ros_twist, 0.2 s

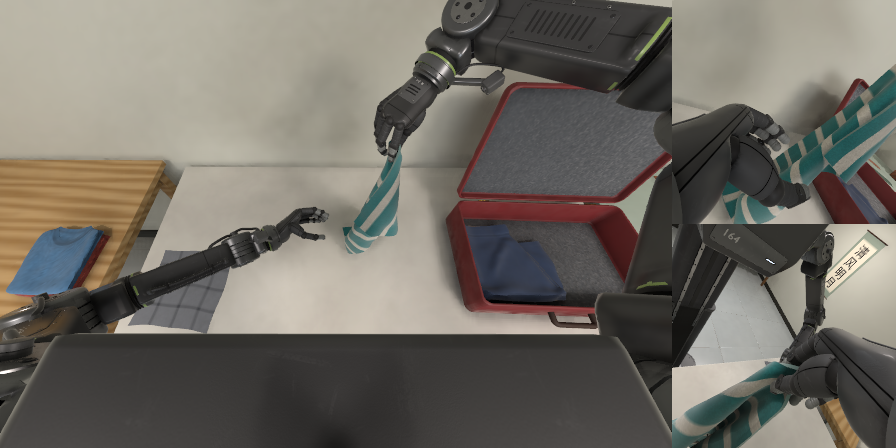R 447 -102 1266, -11 13 -98, -63 76 17, 0, tips 14 39 105, 20 46 107, 2 43 106, -11 38 102, -23 40 92. L 415 35 1049, -10 -97 -22, -99 10 0, 48, tips 12 -9 105, 18 -70 105, 3 -69 105, -11 -70 102, -23 -72 92. Base. Head 0 60. Camera 121 0 1574, 50 0 -87, 0 -100 0

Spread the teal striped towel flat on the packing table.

right_twist: {linear: {x: 0.000, y: -0.002, z: 0.000}, angular: {x: 0.00, y: 0.00, z: 0.00}}
right_gripper: {position: 0.000}
right_thumb: {thumb_x: 0.000, thumb_y: 0.000, thumb_z: 0.000}
right_index: {index_x: 0.000, index_y: 0.000, index_z: 0.000}
right_middle: {middle_x: 0.000, middle_y: 0.000, middle_z: 0.000}
right_ring: {ring_x: 0.000, ring_y: 0.000, ring_z: 0.000}
right_little: {little_x: 0.000, little_y: 0.000, little_z: 0.000}
left_twist: {linear: {x: -0.006, y: -0.047, z: 0.020}, angular: {x: -0.24, y: 0.03, z: 0.08}}
left_gripper: {position: 0.048}
left_thumb: {thumb_x: 0.000, thumb_y: 0.000, thumb_z: 0.000}
left_index: {index_x: 0.000, index_y: 0.000, index_z: 0.000}
left_middle: {middle_x: 0.000, middle_y: 0.000, middle_z: 0.000}
left_ring: {ring_x: 0.000, ring_y: 0.000, ring_z: 0.000}
left_little: {little_x: 0.000, little_y: 0.000, little_z: 0.000}
cmd_vel: {linear: {x: 0.000, y: 0.000}, angular: {z: 0.00}}
head: {pan: 0.00, tilt: 0.00}
